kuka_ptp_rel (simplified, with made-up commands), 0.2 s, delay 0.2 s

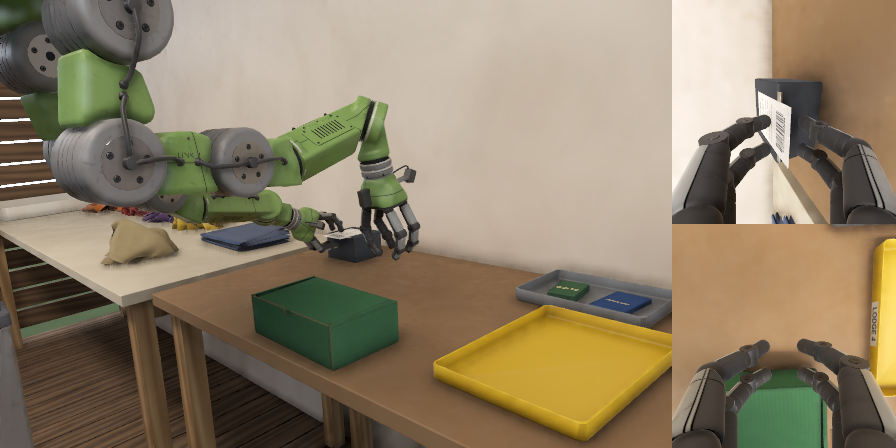R joints -7 -8 80 33 36 -114 136, 582 -146 152, 20 -1 -98, -3 -100 0, 30, tips 18 -23 146, 18 23 147, -18 23 146, -18 -23 147. L joints 10 18 28 34 28 -22 -19, 787 294 78, 88 3 -47, -47 -2 -88, 30, tips 18 23 147, 18 -23 147, -18 -23 146, -18 23 146. Torso joints 754. Base. Camera -134 -853 406, 62 76 -20, 76 -64 -7

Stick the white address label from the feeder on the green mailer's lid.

R: GRIP(29.5)
L: GRIP(18.5)
L: SET_thumb({thumb_x 0.0, thumb_y -1.1, thumb_z 0.0})
